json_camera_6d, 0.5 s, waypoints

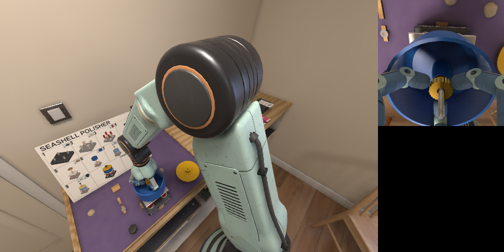R -170 241 604, 1 77 64, 97 -16 18, 30, tips 0 -24 132, 19 12 132, -20 11 132. Base. Camera 1571, 0 -77 -64
{"arm": {"position": [-0.170, 0.241, 0.604], "rotation": [-0.244, -0.614, 0.750, 0.970, -0.162, 0.183], "gripper": 0.030, "thumb": [0.000, -0.024, 0.132], "index": [0.019, 0.012, 0.132], "middle": [-0.020, 0.011, 0.132]}, "base": [0.000, 0.000, 0.000]}

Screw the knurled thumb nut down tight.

{"arm": {"position": [-0.171, 0.240, 0.604], "rotation": [-0.978, -0.126, 0.169, 0.211, -0.619, 0.756], "gripper": 0.032, "thumb": [0.000, -0.024, 0.132], "index": [0.021, 0.012, 0.132], "middle": [-0.021, 0.012, 0.132]}, "base": [0.000, 0.000, 0.000]}
